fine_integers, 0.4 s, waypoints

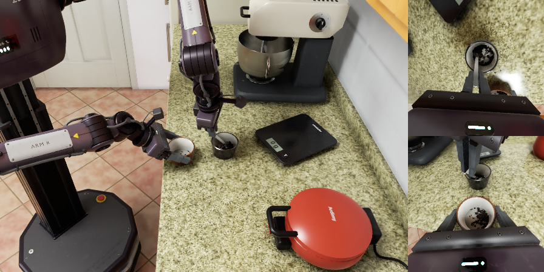R 453 226 35, 43 66 -62, 84 -54 0, 83. L 500 316 76, -4 24 -97, 38 -89 -24, 11. Camera 962 -299 762, -46 57 -68, 77 64 2
45251,22593,3494,-21953,-11945,-10709,8291,49979,31625,7617,-28372,-5732,-91,1128

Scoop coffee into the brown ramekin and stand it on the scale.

45242,22594,3519,-21941,-11938,-10723,7000,49724,32801,7595,-28900,-1528,-693,16
